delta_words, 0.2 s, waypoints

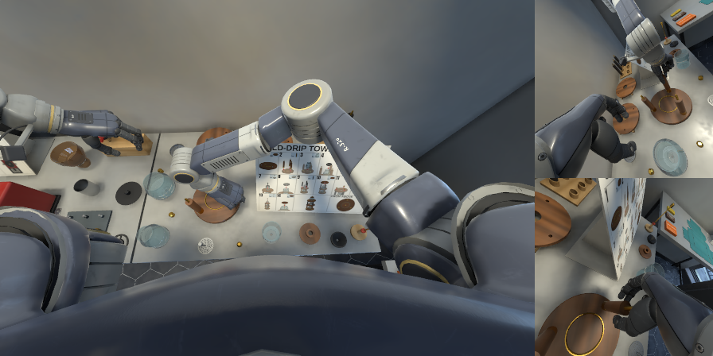R -131 633 213, -25 97 5, 95 26 -19, 30, tips 15 24 125, 24 69 125, 7 69 125, -10 40 66, -21 39 59. L -387 453 291, 5 100 2, -92 5 -38, 44, tips 15 -17 124, 24 -76 125, 6 -76 125, -10 -41 66, -21 -39 60. Base. Head -3 66. Camera 766, 0 91 41, 100 0 0

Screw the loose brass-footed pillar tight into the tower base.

R away 1 tipaway 0 close 1t500501500i500499500m500499500l500500500 L right 0 tipaway 0t500501500i500500500r500500499l501500499 B500500500
